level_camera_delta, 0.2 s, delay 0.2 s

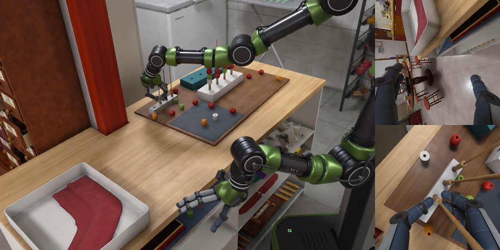R -179 785 1408, 19 94 27, 98 -21 3, 15, tips 0 -16 146, 12 15 147, -12 16 147. L -13 758 658, -78 60 -20, 58 80 15, 126, tips 0 75 145, 12 -74 147, -12 -74 147. Base. Camera 861, -3 56 83, 100 6 0

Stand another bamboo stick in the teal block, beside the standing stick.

R500500500500500500486t500509500i500490500m500491500 L500500500
